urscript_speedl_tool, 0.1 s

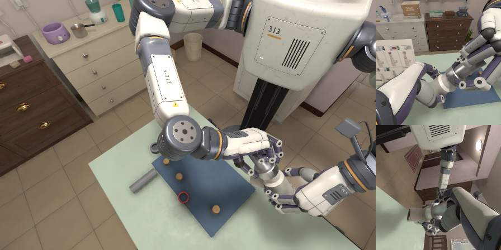R 159 406 157, 57 72 -40, 77 -31 55, 41, tips 14 19 124, 25 74 125, 7 75 125, -10 42 56, -22 41 51. L 200 453 128, -35 83 43, 60 -16 78, 44, tips 11 -17 124, 25 -76 126, 6 -77 126, -10 -42 56, -22 -41 51. Base. Camera 1529, -3 83 56, 100 4 0

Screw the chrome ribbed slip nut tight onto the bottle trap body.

speedl(in_tool([-0.002, -0.003, 0.000, 0.04, -0.03, 2.09]), a=5) # right
rq_move(187) # right
set_thumb([0.000, 0.000, 0.000]) # right
set_index([0.000, 0.000, 0.000]) # right
set_middle([0.000, 0.000, 0.000]) # right
set_ring([0.000, 0.000, 0.000]) # right
set_little([0.000, 0.000, 0.000]) # right
speedl(in_tool([0.000, 0.000, 0.000, 0.00, 0.00, 0.00]), a=5) # left
rq_move(178) # left
set_thumb([0.000, 0.000, 0.000]) # left
set_index([0.000, 0.000, 0.000]) # left
set_middle([0.000, 0.000, 0.000]) # left
set_ring([0.000, 0.000, 0.000]) # left
set_little([0.000, 0.000, 0.000]) # left
set_base([0.000, 0.000, 0.00])
